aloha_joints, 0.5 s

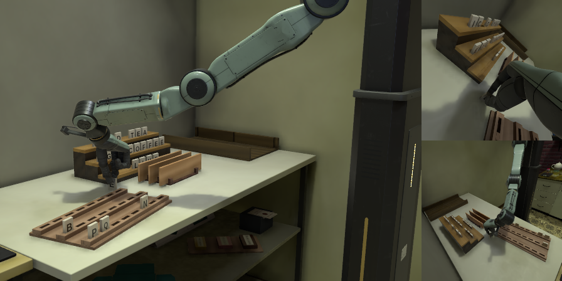R joints -31 48 34 -37 -96 111, 687 211 45, 1 -5 -100, 19 -98 5, 0, tips 19 43 149, 22 69 151, 8 52 90, -14 49 80. Torso joints 647. Base. Camera -456 1198 477, 59 -78 -20, -80 -60 1
[-0.541, 0.834, 0.585, -0.648, -1.675, 1.936, 0.00, 0.019, 0.043, 0.149, 0.022, 0.069, 0.151, 0.008, 0.052, 0.090, -0.014, 0.049, 0.080, 0.647, 0.000, 0.000, 0.000]

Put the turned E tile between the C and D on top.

[-0.541, 0.829, 0.595, -0.648, -1.677, 1.933, 0.00, 0.020, 0.049, 0.147, 0.023, 0.060, 0.148, 0.008, 0.051, 0.085, -0.014, 0.049, 0.076, 0.647, 0.000, 0.000, 0.000]
